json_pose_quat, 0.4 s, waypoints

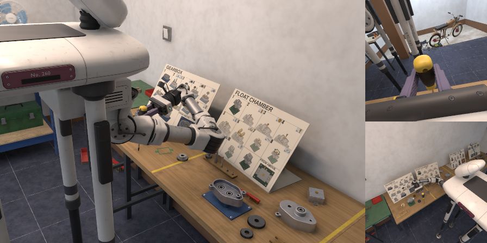R 480 254 176, -96 -1 -28, -1 100 0, 33. Base. Camera -163 -848 753, 56 71 -43, 80 -60 6
{"arm": {"position": [0.480, 0.254, 0.176], "rotation": [0.600, 0.002, -0.800, 0.004], "gripper": 0.033}, "base": [0.000, 0.000, 0.000]}

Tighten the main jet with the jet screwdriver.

{"arm": {"position": [0.481, 0.253, 0.172], "rotation": [0.476, 0.000, -0.879, 0.006], "gripper": 0.032}}
